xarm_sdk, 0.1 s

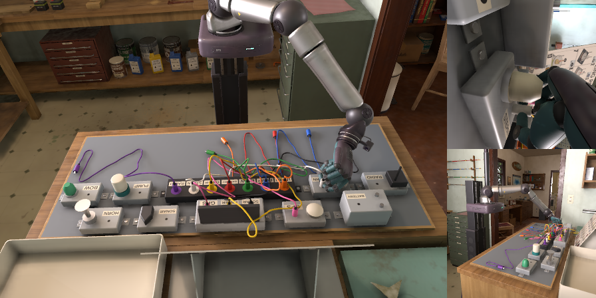R 675 264 948, 16 -75 -64, 98 17 5, 2, tips 14 34 107, 18 57 109, 7 45 63, -10 43 56, -22 42 51. Base. Camera 1318 31 1708, -73 -5 -68, 0 100 -6
arm.set_servo_cartesian([674.6, 264.2, 947.7, 175.1, 50.2, 95.8])
arm.set_gripper_position(15)
arm.move_thumb(14.2, 34.3, 106.5)
arm.move_index(18.5, 57.3, 109.1)
arm.move_middle(6.6, 44.8, 63.1)
arm.move_ring(-10.4, 43.1, 56.3)
arm.move_little(-22.0, 41.6, 51.1)
base.move(0.0, 0.0, 0.0)

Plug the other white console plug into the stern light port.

arm.set_servo_cartesian([669.8, 278.0, 962.9, 175.3, 48.3, 96.0])
arm.set_gripper_position(101)
arm.move_thumb(15.8, 21.8, 107.5)
arm.move_index(16.5, 72.8, 108.1)
arm.move_middle(6.6, 43.7, 70.4)
arm.move_ring(-9.8, 39.9, 63.0)
arm.move_little(-21.5, 40.0, 57.2)
base.move(0.1, 0.0, 0.0)
